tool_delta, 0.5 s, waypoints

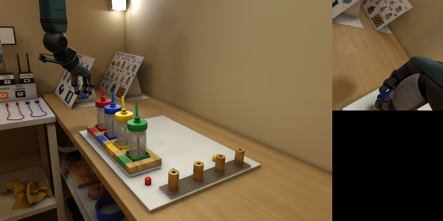R -323 249 985, 0 100 0, 47 0 88, 10, tips 16 33 124, 21 58 126, 4 58 126. Base. Camera 418, 1 30 96, 100 -2 0

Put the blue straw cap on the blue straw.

R422494420500500523490t501516495i499490496m500494498 B500500500
